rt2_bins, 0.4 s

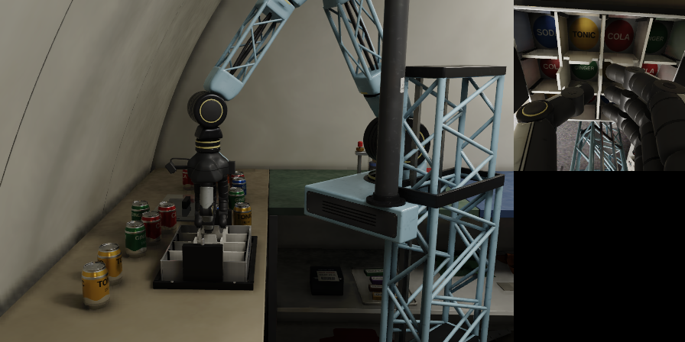R 264 471 960, 1 -1 -100, 74 -68 1, 13, tips 0 -19 176, 30 17 178, 0 17 178, -30 17 178. Base. Camera -753 1198 1362, 74 -64 -22, -65 -76 0

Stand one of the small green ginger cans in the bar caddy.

0 128 128 128 128 128 128 35 128 76 131 128 200 121 128 181 130 128 200 121 128 128 128
